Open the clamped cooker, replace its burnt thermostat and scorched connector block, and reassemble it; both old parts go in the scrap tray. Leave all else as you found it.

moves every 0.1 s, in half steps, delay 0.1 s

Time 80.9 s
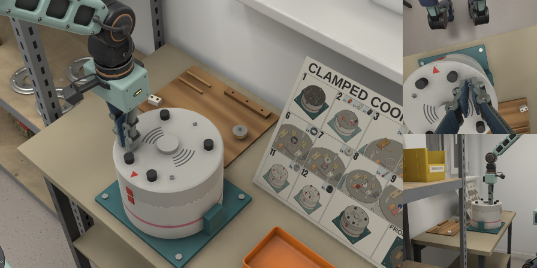C549 R458708428500600500419500558007e412585375

R500500500500398500500
R500500500500398500500
R500500500500396500500
R500500500500398500500
R500500500500400500500
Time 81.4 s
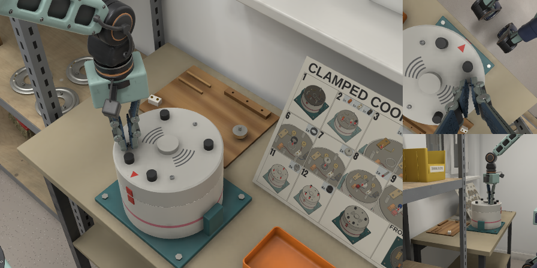C549 R458708428500600500406500465007e413585375

R500500500500398500500e510500491
R500500500500400500500
R500500500500400500500
R500500500500398500500
R500500500500398500500
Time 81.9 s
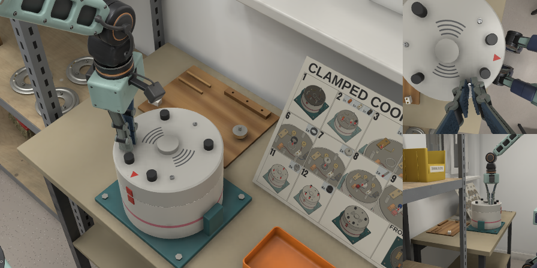C549 R458708428500600500476500403007e415585373

R500500500500398500500
R500500500500398500500
R500500500500404500500
R500500500500440500500
hold
